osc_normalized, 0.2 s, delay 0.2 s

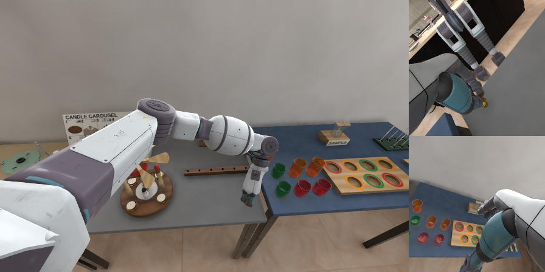R 560 -410 1331, 0 0 -100, 100 0 0, 119, tips 21 -14 152, 30 130 154, 6 130 155. L 514 -43 854, -7 -6 -100, 100 -5 -7, 0, tips 21 -50 153, 33 -68 154, 9 -68 154. Base. Head 18 42. Camera 107 26 1555, 71 23 -67, 31 -95 0

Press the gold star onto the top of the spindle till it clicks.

[0.000, 0.000, 0.000, 0.000, 0.000, 0.000, -1.00, 0.000, 0.000, 0.000, 0.000, 0.000, 0.000, 0.000, 0.000, 0.000, -0.022, 0.150, 0.113, 0.002, 0.001, 0.055, 1.00, 0.000, 0.000, 0.000, 0.000, 0.000, 0.000, 0.000, 0.000, 0.000, 0.000, 0.000, 0.000, 0.000, 0.000]
